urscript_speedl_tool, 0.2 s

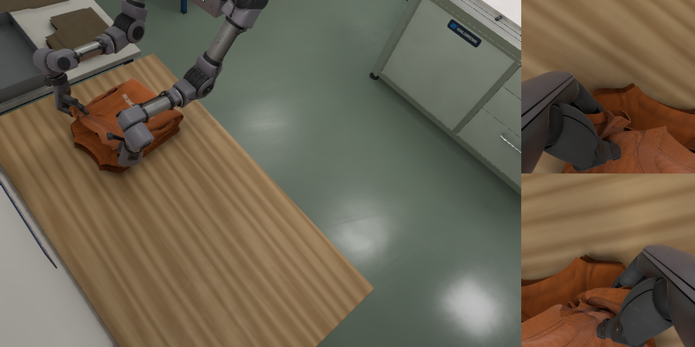R -472 1262 996, 80 54 -26, -58 80 -13, 5, tips 9 31 125, 21 50 126, 5 52 126, -11 51 123, -28 48 110. L -312 1260 860, -41 53 74, 3 -80 60, 3, tips 12 -35 125, 21 -52 126, 5 -53 127, -11 -49 122, -28 -48 109. Base. Camera 1362, 14 84 53, 99 -16 0

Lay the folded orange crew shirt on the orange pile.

speedl(in_tool([0.013, 0.023, 0.003, 0.06, -0.05, 0.09]), a=5) # right
rq_move(255) # right
set_thumb([0.000, 0.000, 0.000]) # right
set_index([0.000, 0.000, 0.000]) # right
set_middle([0.000, 0.000, 0.000]) # right
set_ring([0.000, 0.000, 0.000]) # right
set_little([0.000, 0.000, 0.000]) # right
speedl(in_tool([0.018, -0.029, 0.003, -0.03, -0.02, -0.11]), a=5) # left
rq_move(255) # left
set_thumb([0.000, 0.000, 0.000]) # left
set_index([0.000, 0.000, 0.000]) # left
set_middle([0.000, 0.000, 0.000]) # left
set_ring([0.000, 0.000, 0.000]) # left
set_little([0.000, 0.000, 0.000]) # left
set_base([0.000, 0.000, 0.00])
